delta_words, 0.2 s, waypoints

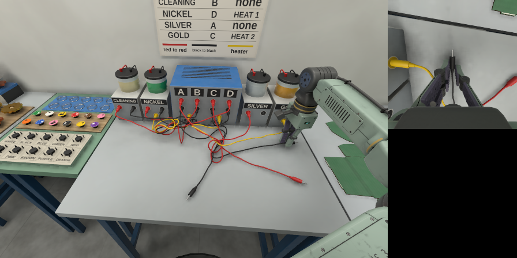R 349 476 470, 1 100 0, 7 0 -100, 11. Base. Camera 1301, 0 66 75, 100 0 0

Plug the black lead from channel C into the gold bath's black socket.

R right 11 up 57 away 6 ccw 15 close 11 B500500500
